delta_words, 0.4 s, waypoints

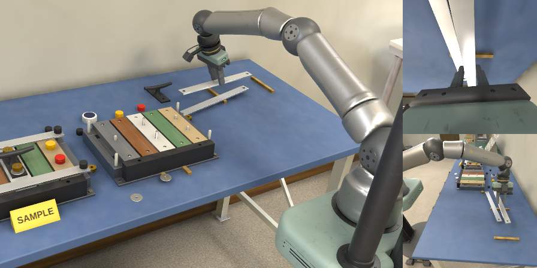R 140 745 1580, 30 93 22, -64 3 77, 27. Base. Camera 1592, 6 52 85, 99 -11 0

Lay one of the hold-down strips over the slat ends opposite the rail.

R left 99 up 16 near 113 cw 3 tipleft 1 close 13
